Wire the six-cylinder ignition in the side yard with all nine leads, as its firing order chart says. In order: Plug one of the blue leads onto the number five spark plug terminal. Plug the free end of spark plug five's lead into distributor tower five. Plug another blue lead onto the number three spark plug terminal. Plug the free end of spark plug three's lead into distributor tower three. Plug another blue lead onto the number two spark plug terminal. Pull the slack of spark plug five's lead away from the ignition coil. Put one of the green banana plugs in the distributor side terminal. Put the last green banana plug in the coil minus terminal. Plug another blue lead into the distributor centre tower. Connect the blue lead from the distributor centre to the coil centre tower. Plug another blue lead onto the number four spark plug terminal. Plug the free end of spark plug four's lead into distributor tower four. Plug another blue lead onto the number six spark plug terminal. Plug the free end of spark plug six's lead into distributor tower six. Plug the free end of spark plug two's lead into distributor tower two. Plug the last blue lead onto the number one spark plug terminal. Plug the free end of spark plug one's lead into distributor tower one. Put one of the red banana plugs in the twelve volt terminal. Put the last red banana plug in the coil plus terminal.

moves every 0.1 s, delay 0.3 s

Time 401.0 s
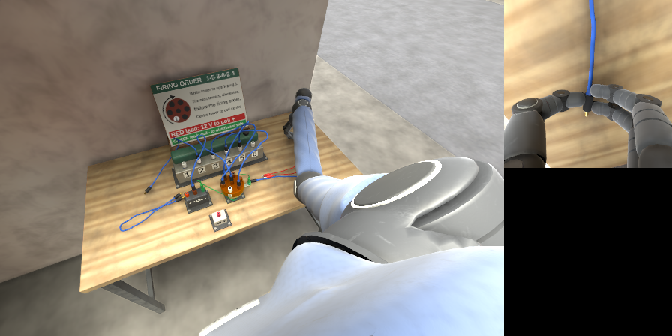C551 R564719488500600500400500506007t500484658i515512660m485516660e550661357 E462550

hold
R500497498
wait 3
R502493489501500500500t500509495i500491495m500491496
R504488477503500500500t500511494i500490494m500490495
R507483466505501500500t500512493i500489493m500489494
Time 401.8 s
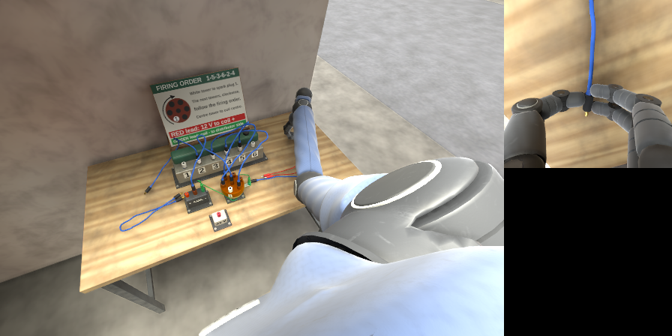C551 R564718488500600500400500506007t500484658i515512660m485516660e550661357 E462550

R508479459506501499500t500514492i500488493m500488494
R509478456506500499500t500515491i500486492m500486493e509525460
R510478455506500500500t500516491e509522461
R509477456506500500500i500486492
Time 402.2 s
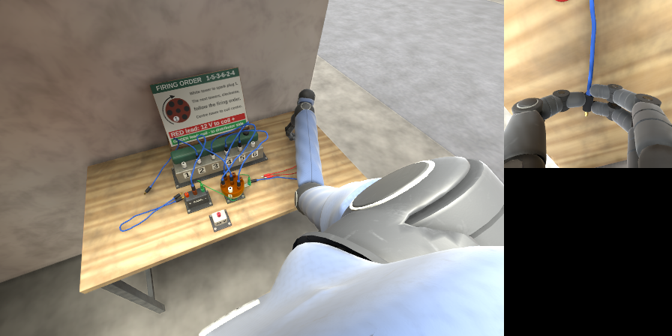C551 R566713477500600506400500507006t500485657i515512660m485516660e552672341 E462550

R509476457505500499500
R509476457505501499500i500486492m500485492
R509475457506501500500
R509474457507501500500
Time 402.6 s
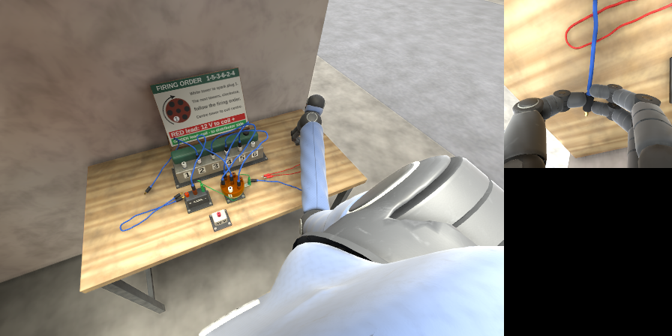C551 R570702456501598518400500507005t500486657i515511660m485516660e555682323 E462550

R509473457507501500500
R508472459506501500500
R508470460506501500500
R509468461507501500500e498507472
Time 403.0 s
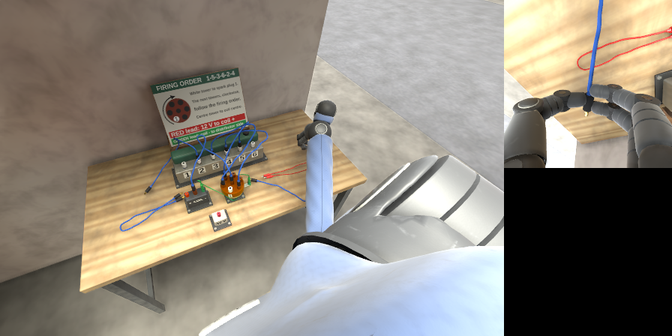C551 R574690438501596529400499509005t500486657i515511660m485516660e554689305 E462550

R508467462508502500500e496506474
R508464465508502500500
R507461468509502501500
R508457473510504501500
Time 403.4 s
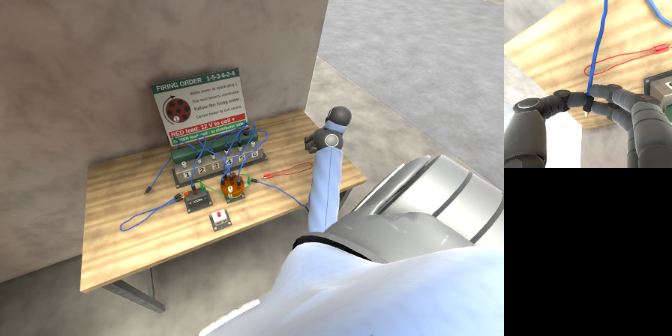C551 R578677422502592540401498511005t500486657i515511660m485516660e551692292 E462550

R508455477510504502500
R508452482511504503500
R508450488511505503500e490497518
R508448493511506503500e496495525
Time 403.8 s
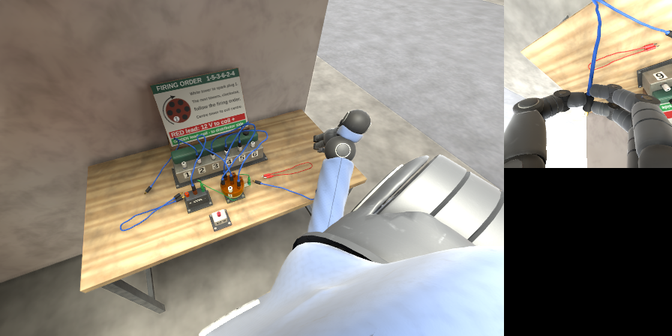C551 R581659410502584553401493515005t500486657i515511660m485516660e543693289 E462550

R508448497512505504500e493493532
R507448503513505506500
R507448508513506507500
R507451516513507509500
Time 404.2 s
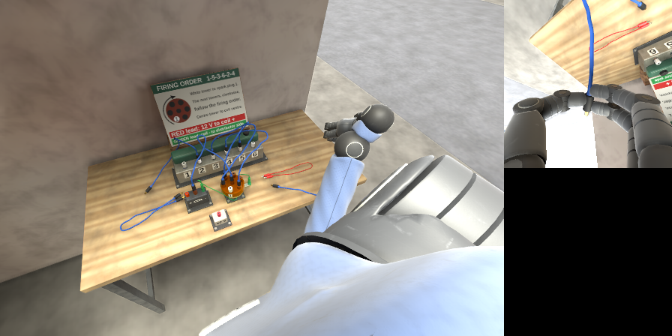C551 R585636408502574568403485520005t500486657i515511660m485516660e538691299 E462550

R507455523513508511500
R507460530513508513500
R506465534513508515500
R505470535512508515500e469472546
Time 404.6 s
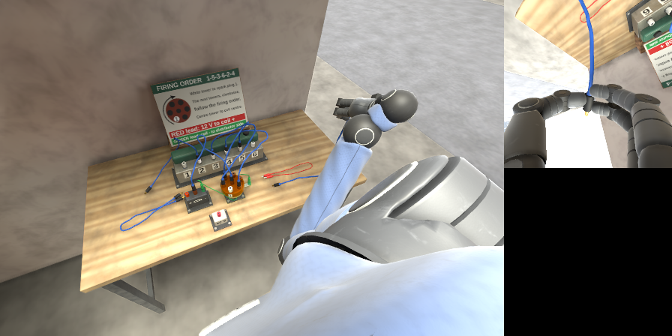C551 R588617413501561579408469524005t500486657i515511660m485516660e532684320 E462550

R504475535511507515500e471471542
R504480533509506514500e464466542
R503483531508505513500e458460541
R502485529507504512500e458456540
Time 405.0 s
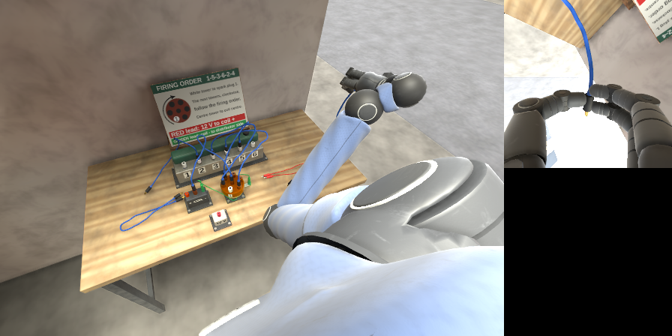C551 R591603429498545589421445526004t500486657i515511660m485516660e520671341 E462550

R502487528507504511500e459453539
R502489526506503511500e463451536
R502491525505503511500e465447534
R502491524505503510500
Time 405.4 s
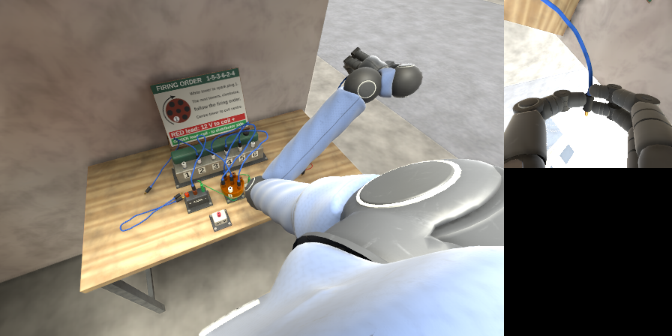C551 R593596443496533594435427523004t500486657i515511660m485516660e502652359 E462550

R502491523504503510500
R501491521503502509500
R501494512502501505500
hold
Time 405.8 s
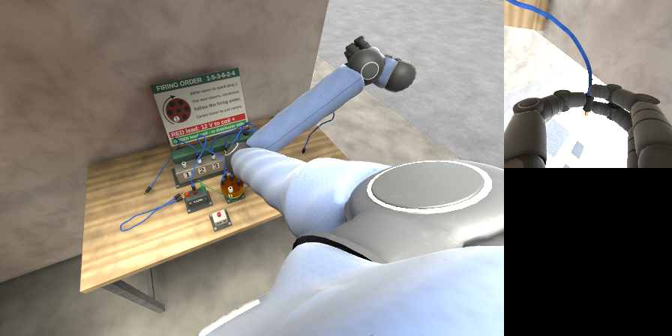C551 R594593455494523597449416518004t500486657i515510660m485516660e488628373 E462550

hold
hold
hold
hold
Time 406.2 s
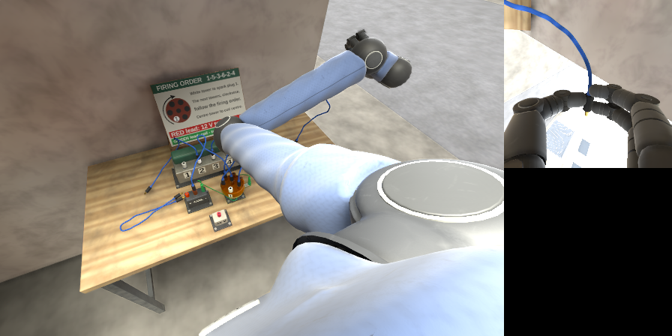C551 R595592460494521598455412516004t500486657i515510660m485516660e485620377 E462550

hold
hold
hold
hold
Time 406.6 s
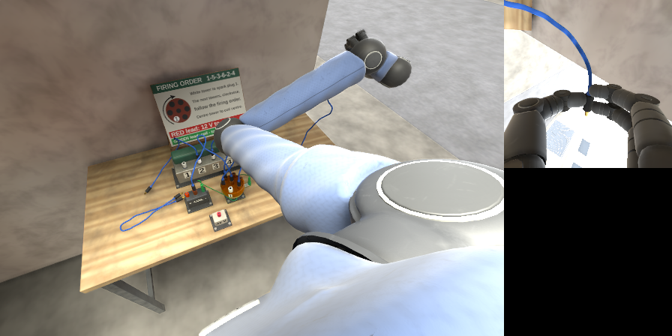C551 R594592460494521598455412516004t500486657i515510660m485516660e485620377 E462550

hold
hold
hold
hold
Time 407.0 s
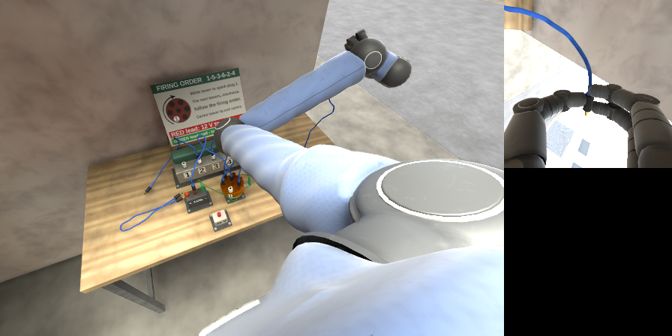C551 R594592460494521598455412516004t500486657i515510660m485516660e485620377 E462550

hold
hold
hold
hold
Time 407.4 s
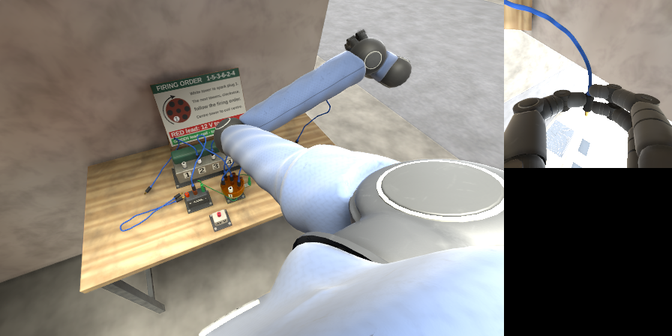C551 R594592460494521598455412516004t500486657i515510660m485516660e485620377 E462550

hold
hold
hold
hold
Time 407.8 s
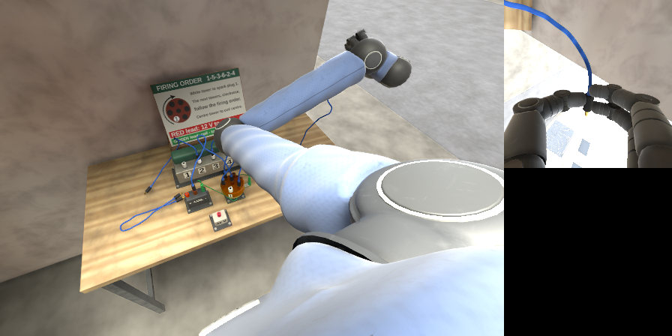C551 R594592460494521598455412516004t500486657i515510660m485516660e485620377 E462550

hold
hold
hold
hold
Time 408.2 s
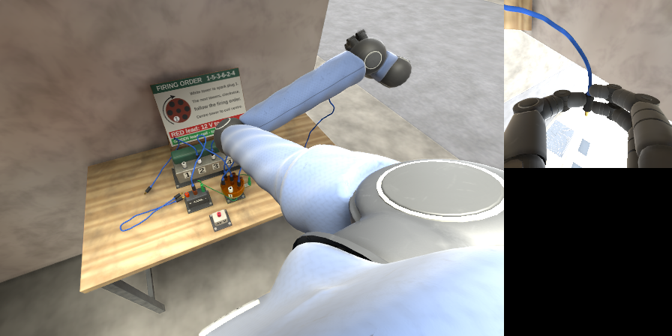C551 R594592460494521598455412516004t500486657i515510660m485516660e485620377 E462550

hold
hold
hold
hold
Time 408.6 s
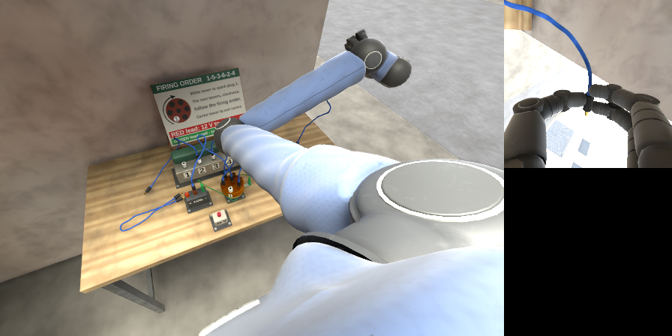C551 R594592460494521598455412516004t500486657i515510660m485516660e485620377 E462550

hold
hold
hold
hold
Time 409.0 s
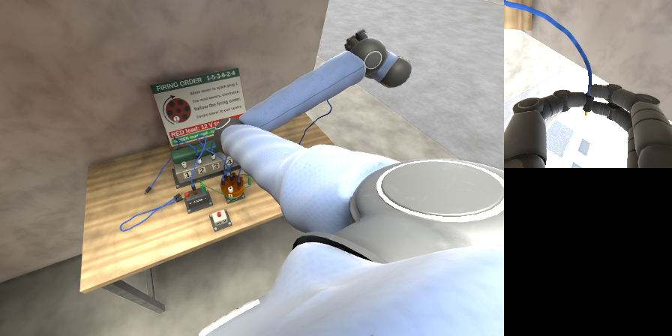C551 R594592460494521598455412516004t500486657i515510660m485516660e485620377 E462550

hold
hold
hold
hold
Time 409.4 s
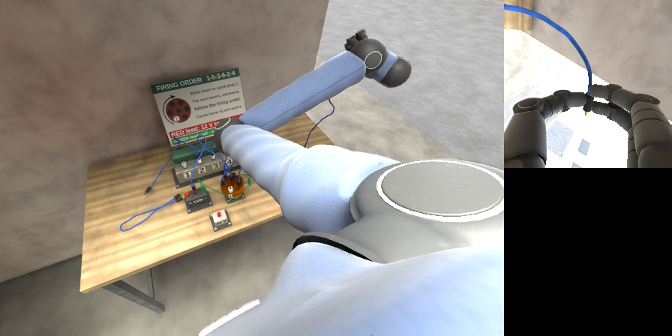C551 R594592460494521598455412516004t500486657i515510660m485516660e485620377 E462550

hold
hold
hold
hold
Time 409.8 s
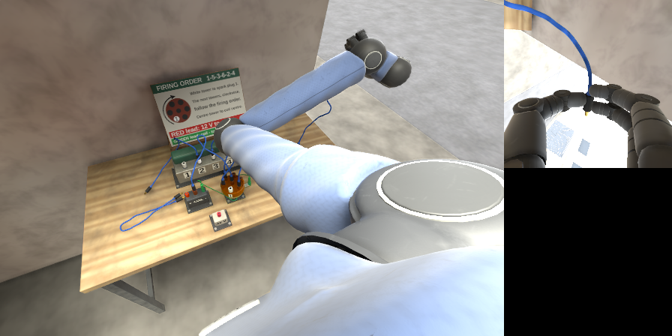C551 R594592460494521598455412516004t500486657i515510660m485516660e485620377 E462550

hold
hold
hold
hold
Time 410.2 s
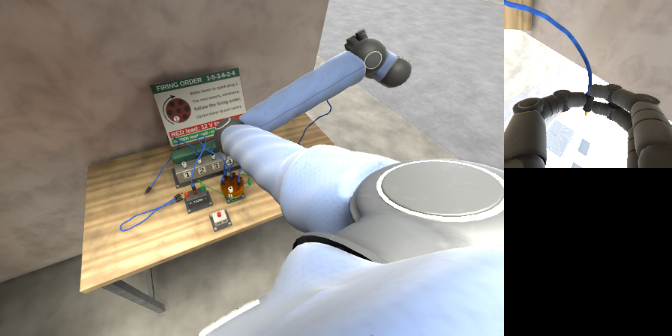C551 R594592460494521598455412516004t500486657i515510660m485516660e485620377 E462550

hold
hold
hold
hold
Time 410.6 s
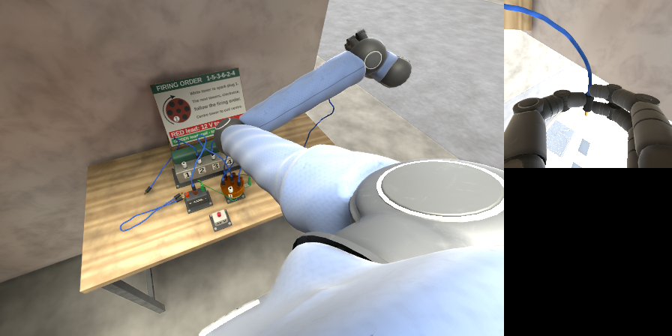C551 R594592460494521598455412516004t500486657i515510660m485516660e485620377 E462550

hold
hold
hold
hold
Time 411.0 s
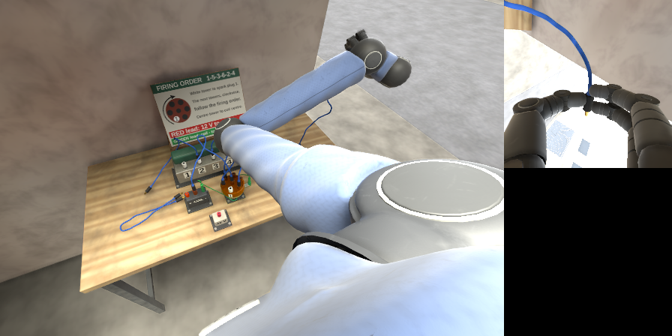C551 R594592460494521598455412516004t500486657i515510660m485516660e485620377 E462550

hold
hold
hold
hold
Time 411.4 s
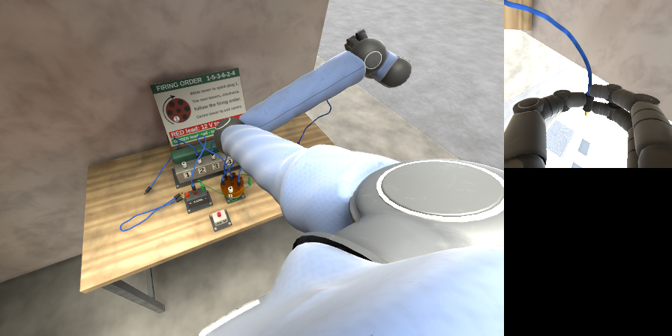C551 R594592460494521598455412516004t500486657i515510660m485516660e485620377 E462550

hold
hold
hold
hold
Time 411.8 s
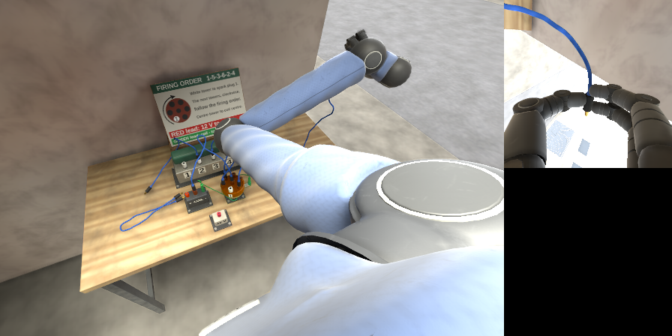C551 R594592460494521598455412516004t500486657i515510660m485516660e485620377 E462550

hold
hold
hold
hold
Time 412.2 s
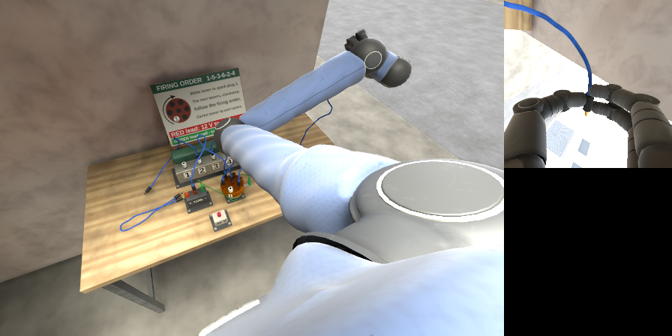C551 R594592460494521598455412516004t500486657i515510660m485516660e485620377 E462550

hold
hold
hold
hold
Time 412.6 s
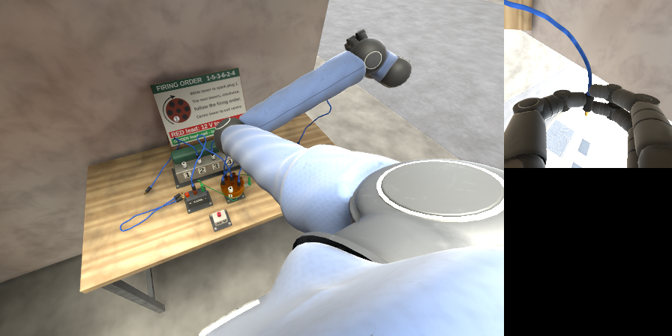C551 R594592460494521598455412516004t500486657i515510660m485516660e485620377 E462550

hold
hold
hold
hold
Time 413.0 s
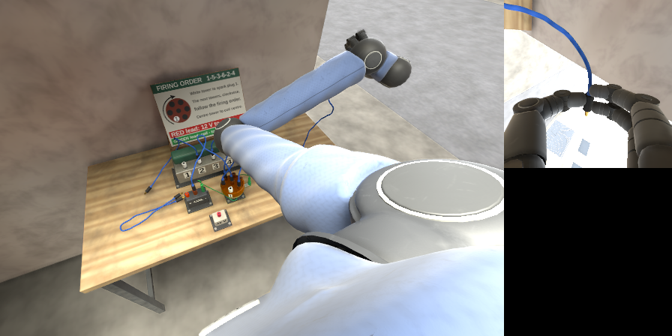C551 R594592460494521598455412516004t500486657i515510660m485516660e485620377 E462550

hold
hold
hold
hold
